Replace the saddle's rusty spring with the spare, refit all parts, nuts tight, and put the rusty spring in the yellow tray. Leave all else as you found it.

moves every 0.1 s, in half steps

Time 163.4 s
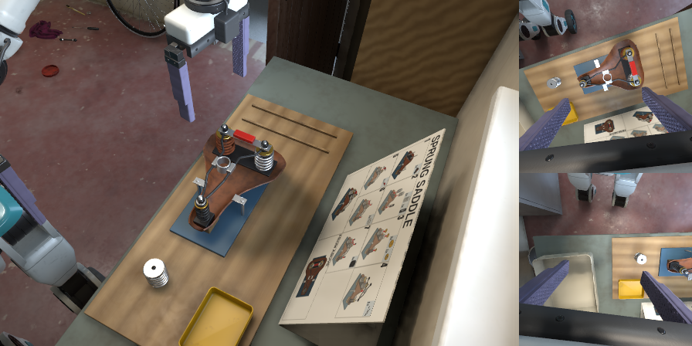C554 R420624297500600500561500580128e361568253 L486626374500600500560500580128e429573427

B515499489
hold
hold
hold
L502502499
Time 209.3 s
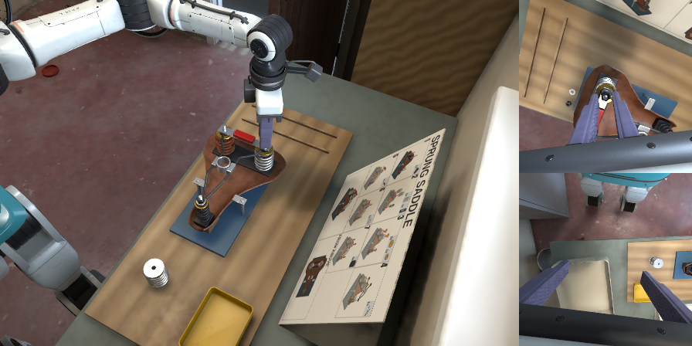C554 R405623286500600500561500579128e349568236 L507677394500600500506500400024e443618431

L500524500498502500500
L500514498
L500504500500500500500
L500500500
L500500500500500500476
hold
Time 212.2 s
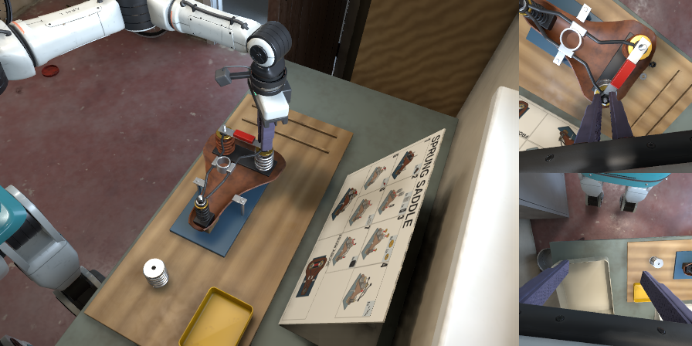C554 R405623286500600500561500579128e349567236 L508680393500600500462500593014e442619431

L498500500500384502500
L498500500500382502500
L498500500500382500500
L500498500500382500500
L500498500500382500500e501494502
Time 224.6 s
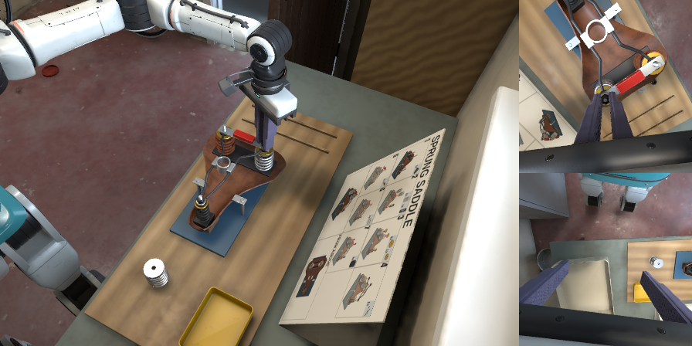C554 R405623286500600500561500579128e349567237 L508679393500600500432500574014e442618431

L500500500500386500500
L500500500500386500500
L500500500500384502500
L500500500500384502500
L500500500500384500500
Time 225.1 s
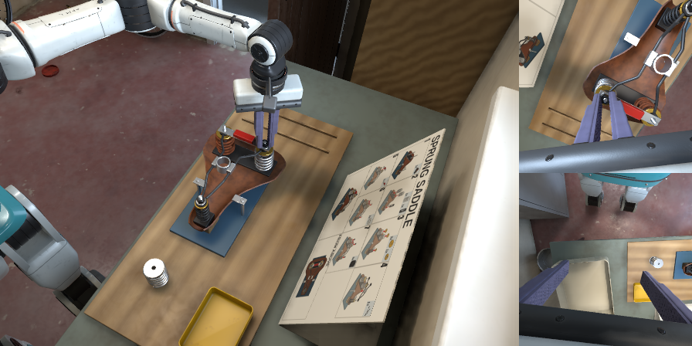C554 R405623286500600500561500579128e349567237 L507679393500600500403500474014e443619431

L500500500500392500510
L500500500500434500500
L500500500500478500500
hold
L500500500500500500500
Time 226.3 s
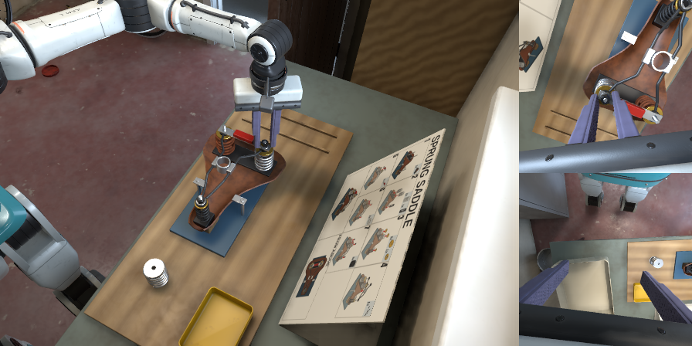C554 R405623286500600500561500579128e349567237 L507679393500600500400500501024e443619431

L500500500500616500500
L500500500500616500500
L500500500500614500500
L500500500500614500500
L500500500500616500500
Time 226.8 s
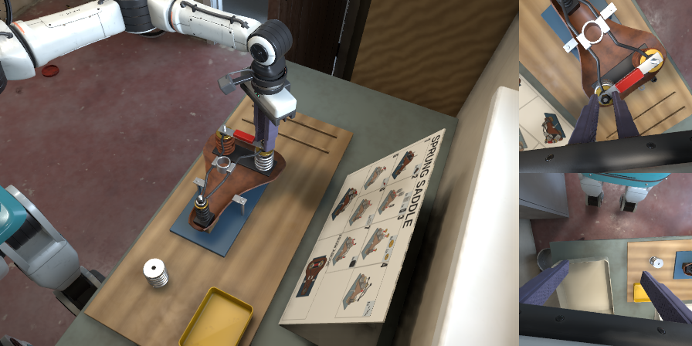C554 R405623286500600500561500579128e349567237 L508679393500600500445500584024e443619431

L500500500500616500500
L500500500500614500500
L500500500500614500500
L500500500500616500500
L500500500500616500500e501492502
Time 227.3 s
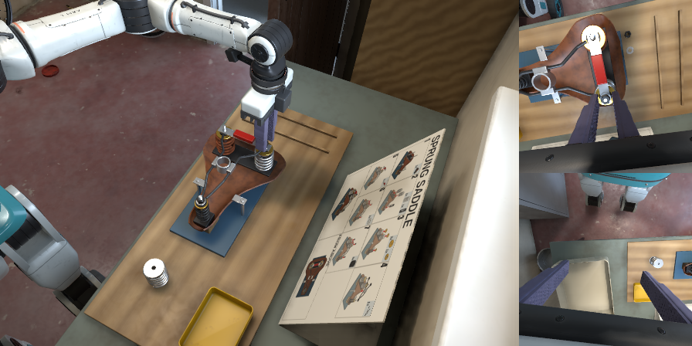C554 R405623286500600500561500579128e349567237 L507679393500600500559500581024e443620431

L500500500500616500500
L500500500499614498500
L500502500500614500500
L500500500500616500500
L500500500500616500500
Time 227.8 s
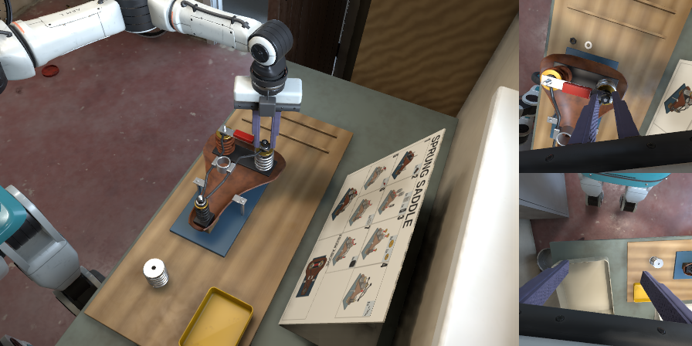C554 R405623286500600500561500579128e349567237 L507679393499600500599500485024e443619431

L500500502500614498500
L500500500499614498500
L500500500500616500500
L500500500500616500500
L500500500500608500476
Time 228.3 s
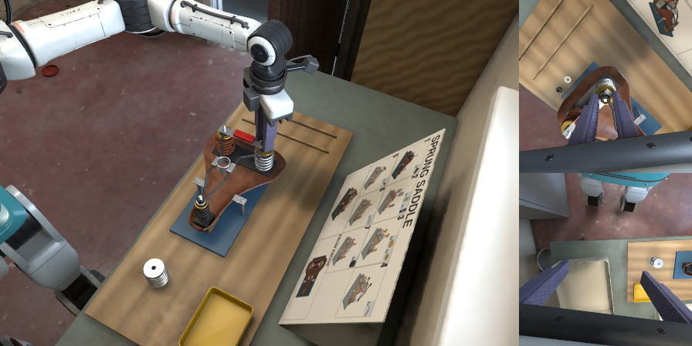C554 R405623286500600500561500579128e349567237 L507679393500600500533500406024e443619431

L500500500500566500500
L500500500500522500500
hold
hold
hold
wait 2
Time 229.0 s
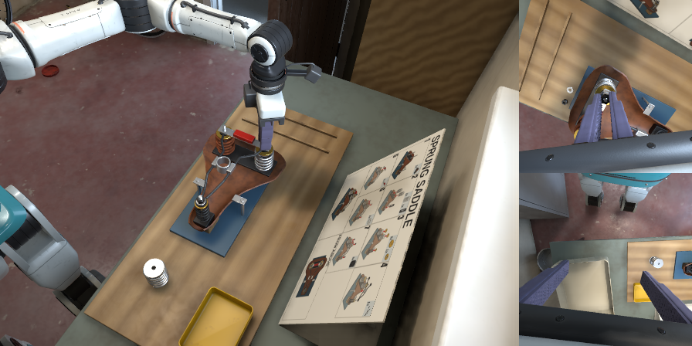C554 R405623286500600500561500579128e349567237 L507679393500600500515500401014e443619431

L500500500500452500500
L500500500500404500500
L500500500500386500500
L500500500500386500500
L500500500500386500500
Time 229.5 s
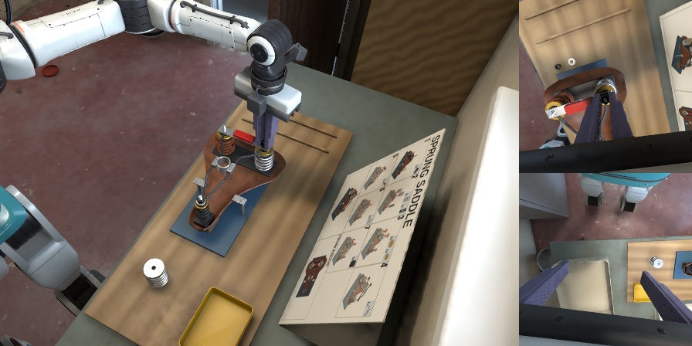C554 R405623286500600500561500579128e349567237 L507679393500600499581500441014e443620431

L500500500500384500500e501494502
L500500500500384500500
L500500500500384500500
L500500500500386502500
L500500500500386502500
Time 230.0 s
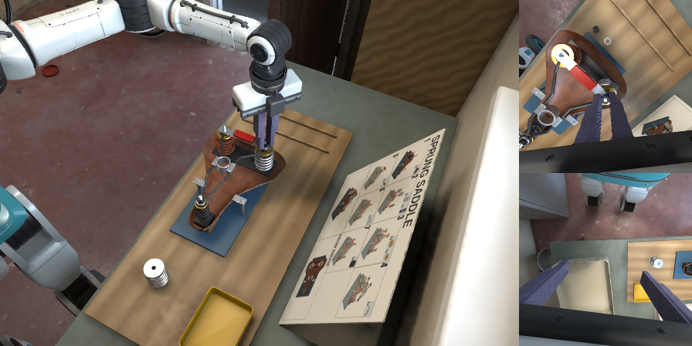C554 R405623286500600500561500579128e349567237 L508679393500600499585500553014e442619431

L500500500500384500500
L500500500500384500500
L500500500500384502500
L500500500500386502500
L498500500500386502500
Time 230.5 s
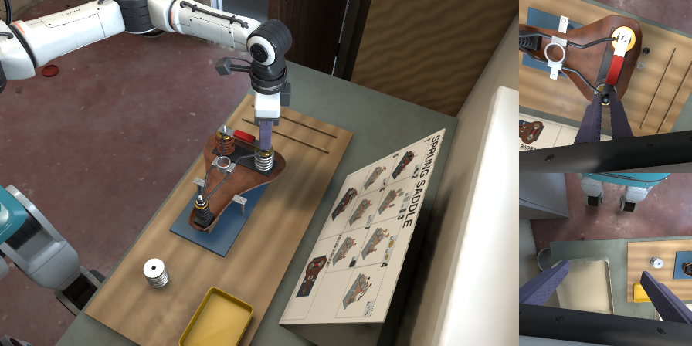C554 R405623286500600500561500579128e349567237 L508679393500600500492500600014e443620431

L498500500500384502500
L498500500500384500500e501494502
L498500500500384500500
L500500500500386502500
L500500500500386502500
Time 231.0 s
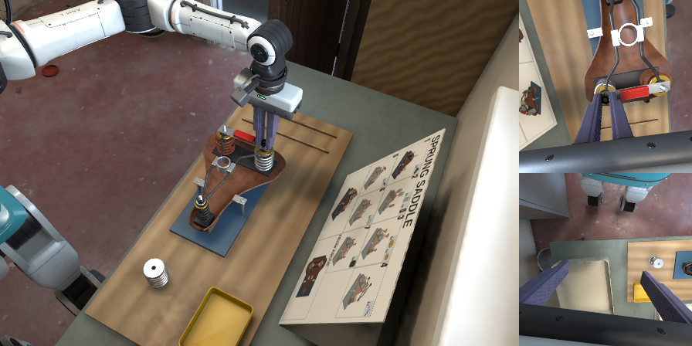C554 R405623286500600500561500579128e349567237 L508679394500600500408500539014e443619431

L500500500498384500500
L500500500500384500500
L500500500500384500500
L500500500500392500510
L500500500500434500500
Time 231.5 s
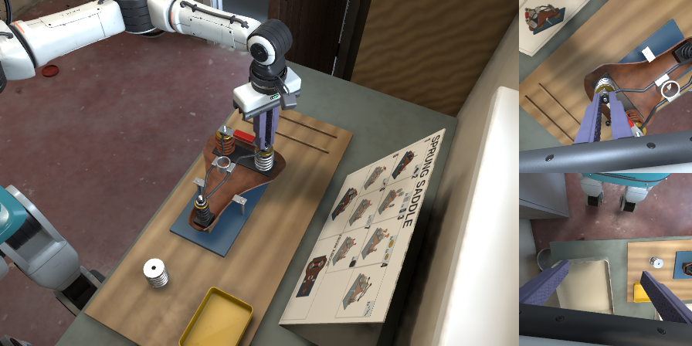C554 R405623286500600500561500579128e349567237 L507679394500600500419500441014e443620431

L500500500500478500500
hold
L500500500500500500500
hold
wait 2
L500500500500548500500
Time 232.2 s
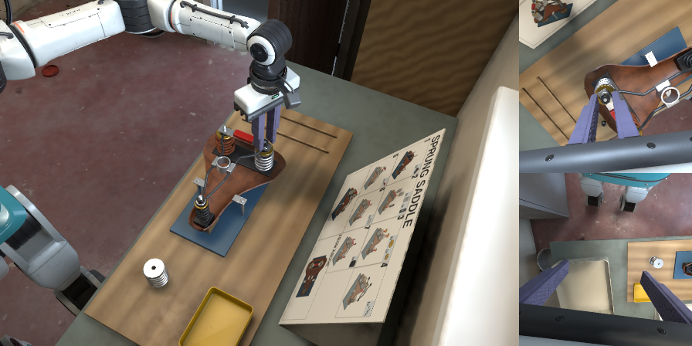C554 R405623286500600500561500579128e349567237 L507679393500600500419500442024e443620431

L500500500500596500500
L500500500500614500500
L500500500500616500500
L500500500500616500500e499494504
L500500500500616500500
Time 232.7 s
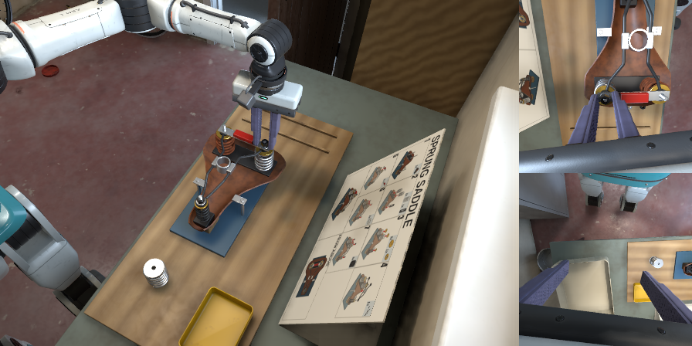C554 R405623286500600500561500579128e349567237 L507679394500600500410500544024e442619431

L500498500500614500500
L500500500500614500500
L500500500500616500500
L500500500500616500500
L500500500500614500500
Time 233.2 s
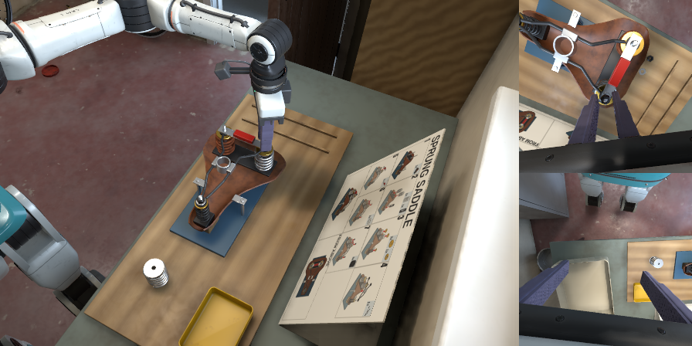C554 R405623286500600500561500579128e349567237 L507679393500600500497500600024e443619431

L500500500500614500500
L500500500500616500500
L500500500500616498500
L500502500500614498500
L500500500500614500500
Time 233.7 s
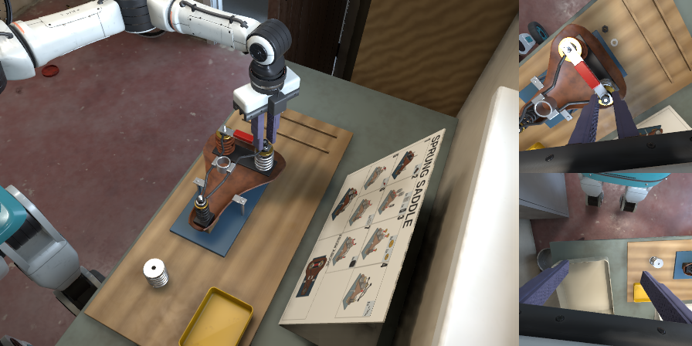C554 R405623286500600500561500579128e349567237 L507679393500600500587500549024e442619431

L500500500500616500500
L500500500500616500500e501492502
L500500500500616500500
L502498500500614498500
L500502500500614498500
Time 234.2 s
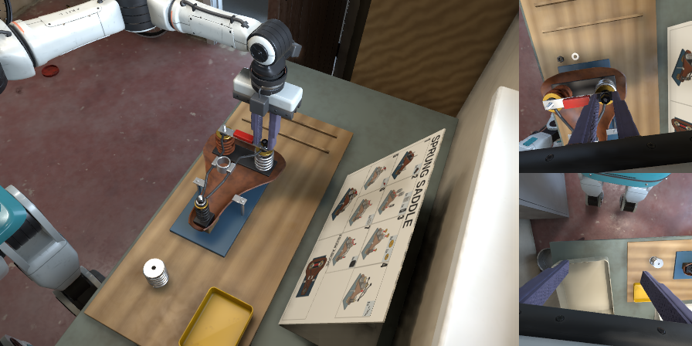C554 R405623286500600500561500579128e349567237 L507679393500600500584500445024e443619431

L500500500500616500500
L500500500500616500500
L500500500500606500476
L500500500500566500500
L500500500500524500500
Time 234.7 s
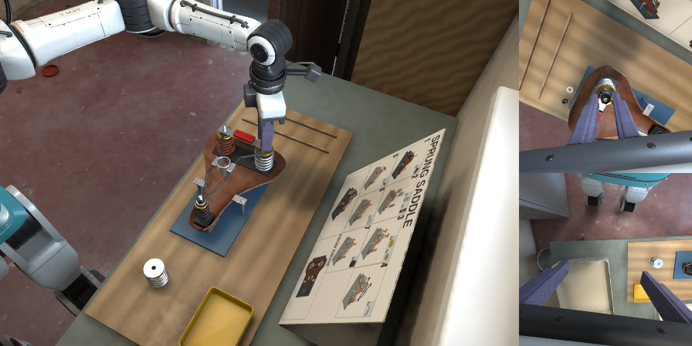C554 R405623286500600500561500579128e349567237 L507679393500600500515500401024e443619431

hold
hold
hold
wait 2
L500500500498454500500
L500500500500408500500
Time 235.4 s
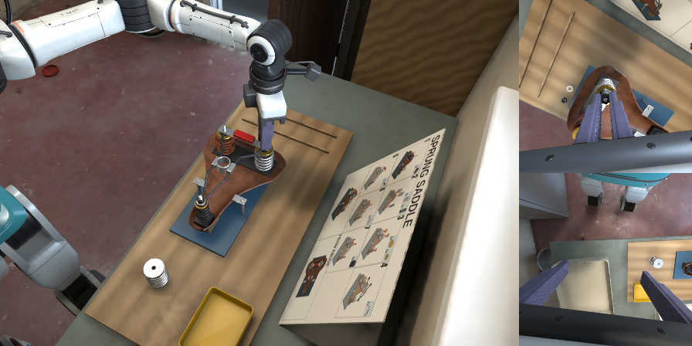C554 R405623286500600500561500579128e349567237 L507679393500600500528500404014e442619431

L500498500500392500500
L500498500500392500500
L500498500500392500500
L500498500500392500500
L500498500500390500500
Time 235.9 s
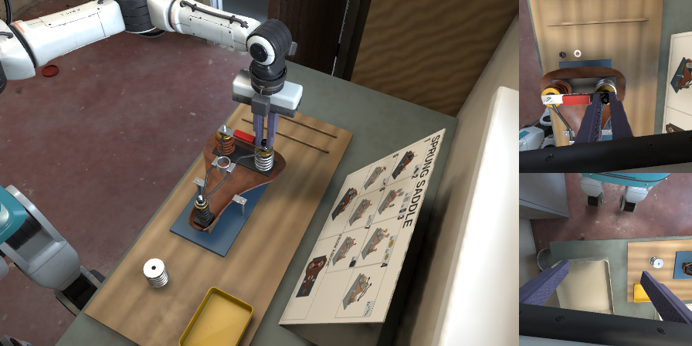C554 R405623286500600500561500579128e349567237 L507679393500600500596500473014e442619431

L500498500500390500500
L500498500500392502500e502496500
L500496500500392502500
L500496500500390500500
L500496500500390500500
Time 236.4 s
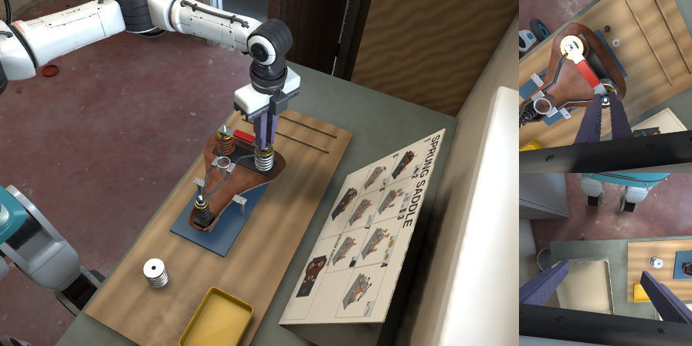C554 R405623286500600500561500579128e349567237 L508679393500600500572500569014e443619431

L500496500500392500500
L500496500500392500500
L500496500500392500500
L500496500500390500500
L500496500500390500500
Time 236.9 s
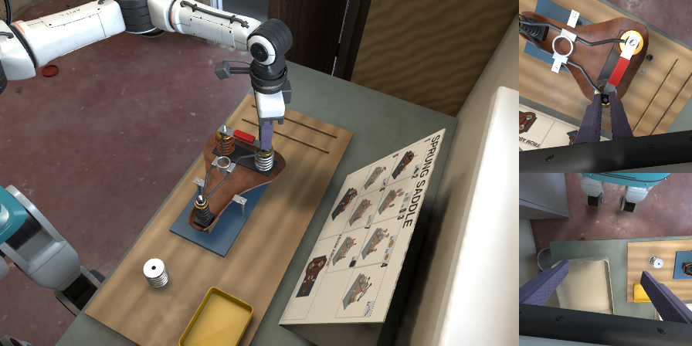C554 R405623286500600500561500579128e349567237 L508679393500600500477500597014e443619431

L500494500500392500500
L500494500500392500500
L500494500500392500500e501492502
L500494500500390500500
L500494500500398500500
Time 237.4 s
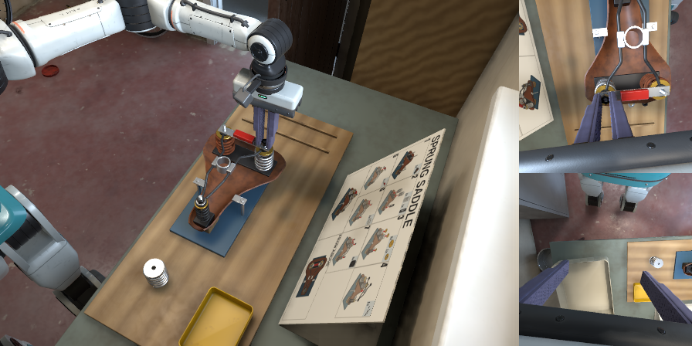C554 R405623286500600500561500579128e349567237 L508678394500600500405500531014e443619431

L498500500500438500500
L500502500500478500500
hold
hold
L498484500
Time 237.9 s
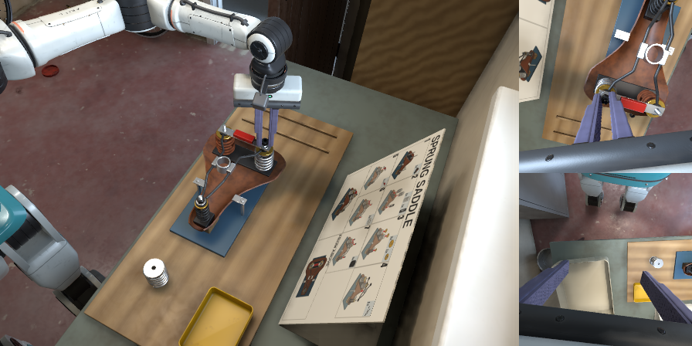C554 R405623286500600500561500579128e349567237 L508678393500600500400500503014e443619431

L503466505500502500500
L519462530500514500500
L535474556500528500500
L541512566500534500500
L540558564502534500500
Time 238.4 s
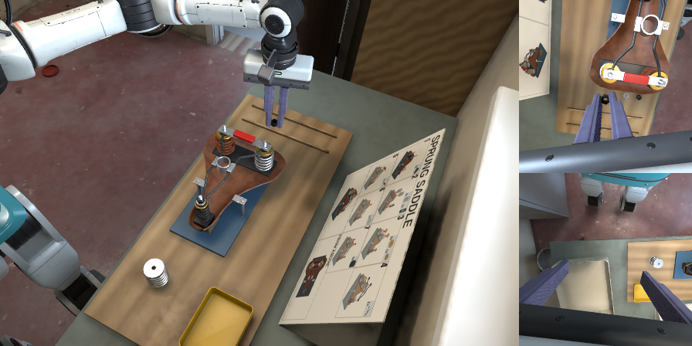C554 R405623286500600500561500579128e349567237 L514672403500600499402500520014e444619429

L530592545502530499500
L518610525500524498500
L509616513500520498500
L504612507500516498500
L501594502500512498500
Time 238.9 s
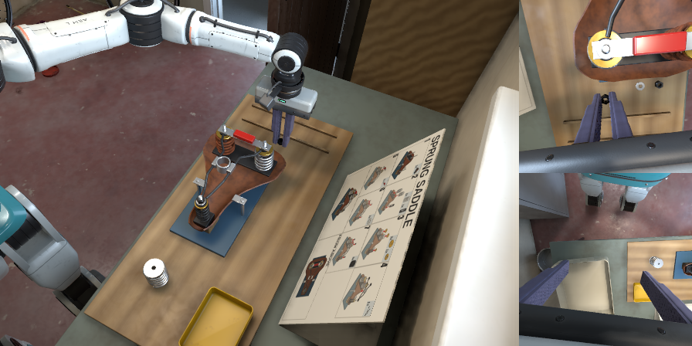C554 R405623286500600500561500579128e348567237 L518701411500600499409500541014e445625426

L501572502500508498500
L500548500500504500500
L500530500500502500513
L500514500
hold
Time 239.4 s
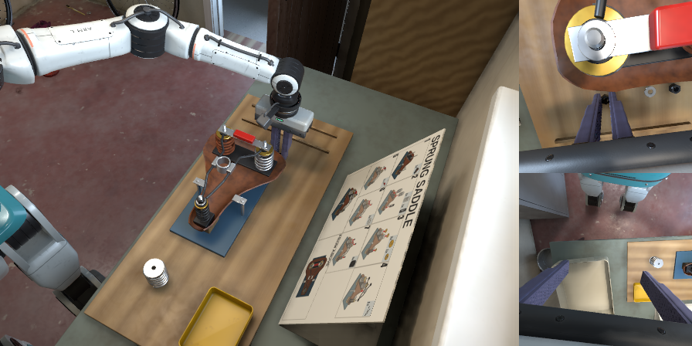C554 R405623286500600500561500579128e349567237 L518713411500600500411500545014e446629424

hold
hold
hold
L500486500
L500468500
L500438500
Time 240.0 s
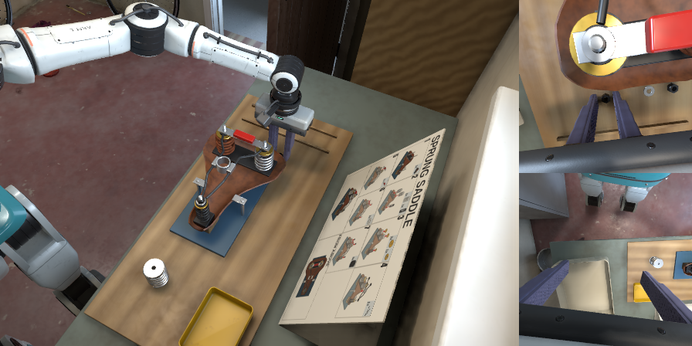C554 R405623286500600500561500579128e349567237 L518710411500600500411500545027e446628425

L498412500
L495394495
L494386490e495466511
L487388478
L476398463
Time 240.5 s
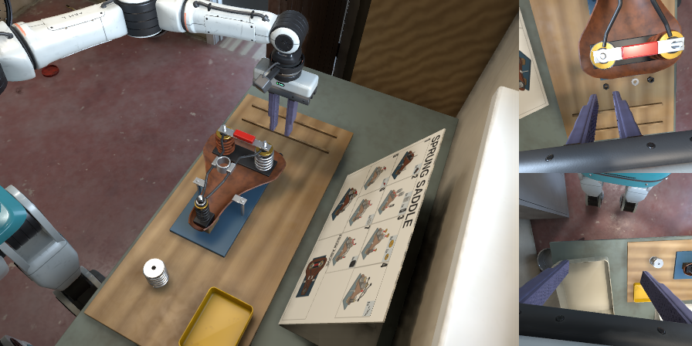C554 R405623286500600500561500579128e349567237 L517682408501600500411501545027e444620429

L463434443
L455474431
L463500443
L476510465
L488508483
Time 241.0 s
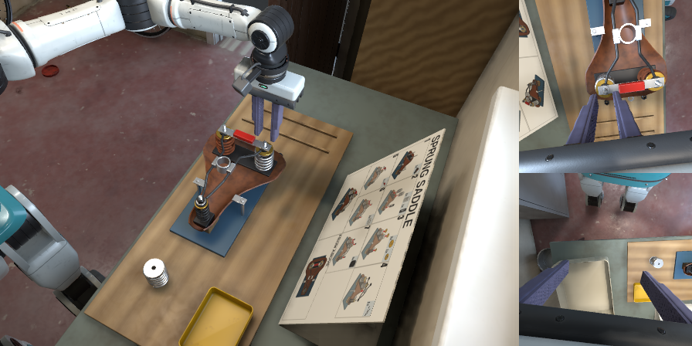C554 R405623286500600500561500579128e349567237 L508674394501600500411501545027e443618431

hold
L500502498
hold
hold
hold
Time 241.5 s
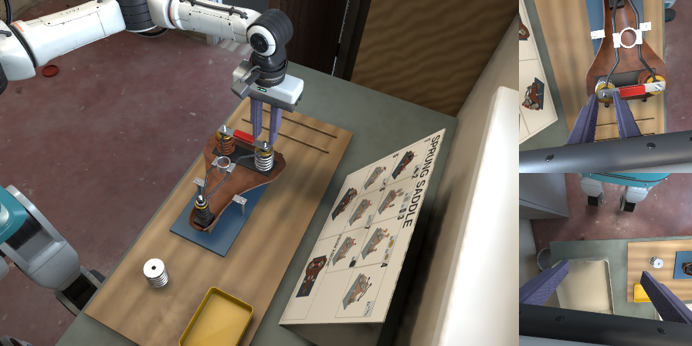C554 R405623286500600500561500579128e349567237 L507674393500600500411500545027e443619430

L500514500
L500528500
L500534500
L500530500
L500518500
